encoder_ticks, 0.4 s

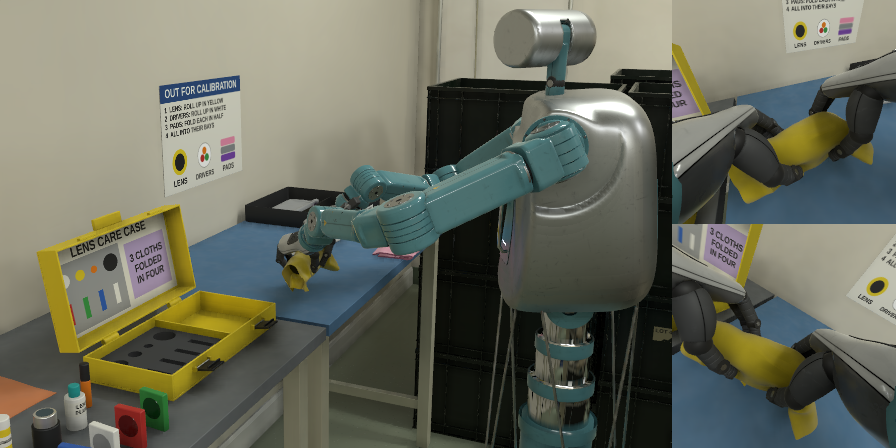R joints 55 13 -57 86 17 -73 70, 585 -15 900, 7 27 -96, 99 -15 3, 27, tips 15 24 124, 21 68 126, 4 65 125. L joints 71 32 -84 82 60 -29 59, 593 50 902, -4 -57 -82, -99 14 -4, 32, tips 15 -21 125, 21 -70 126, 4 -66 125. Torso joints 325. Base. Camera 116 1692 1462, 23 -94 -26, -97 -24 1
2669,2191,1394,3025,2243,1212,2847,27,15,24,124,21,68,126,4,65,125,2856,2418,1092,2977,2734,1723,2724,32,15,-21,125,21,-70,126,4,-66,125,325,0,0,2048

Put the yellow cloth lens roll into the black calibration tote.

2688,2211,1411,3041,2286,1207,2805,25,15,26,124,21,66,125,4,66,125,2862,2411,1116,3006,2678,1676,2794,17,15,-24,124,21,-67,126,4,-66,125,325,0,0,2048
